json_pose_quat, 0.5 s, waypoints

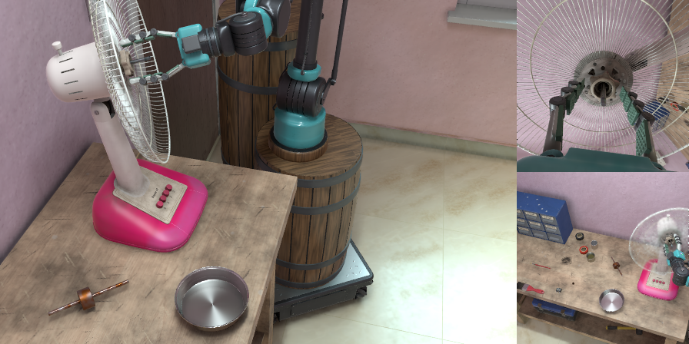R 479 -566 1301, -19 -96 -19, 64 3 -77, 70. Camera 1589 -673 1937, -71 25 -66, 33 94 1
{"arm": {"position": [0.479, -0.566, 1.301], "rotation": [0.148, 0.323, 0.702, -0.617], "gripper": 0.070}}

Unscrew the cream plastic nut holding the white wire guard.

{"arm": {"position": [0.478, -0.565, 1.301], "rotation": [0.448, 0.644, 0.428, -0.448]}}
